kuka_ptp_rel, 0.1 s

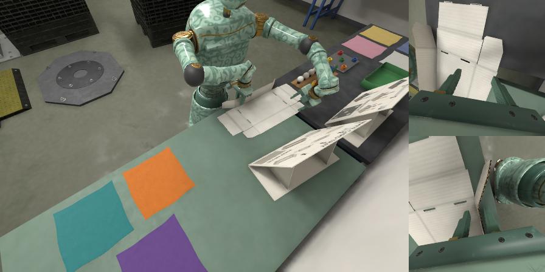R joints 112 19 -105 118 118 -90 29, 400 -36 46, -1 0 -100, -100 -10 1, 30. L joints 102 29 -95 59 155 -131 -4, 570 237 60, -42 -5 -91, 90 11 -43, 69. Torso joints 213. Base. Camera 1005 -571 818, -51 26 -82, 45 89 0

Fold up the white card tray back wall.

L: PTP_REL {A1 -0.01, A2 -0.04, A3 0.00, A4 -0.06, A5 0.01, A6 -0.02, A7 -0.01}
